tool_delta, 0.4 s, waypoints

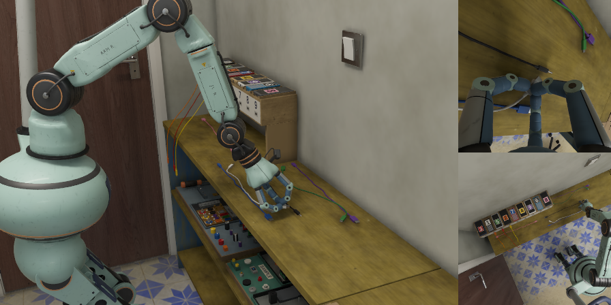R 116 675 1272, 53 84 -11, 24 -27 -93, 6, tips 0 -16 133, 2 1 130, -12 9 133. Base. Camera 1460, -2 37 93, 100 5 0

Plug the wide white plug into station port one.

R501506502508505484494t500503498i500500500m503497498 B500500500
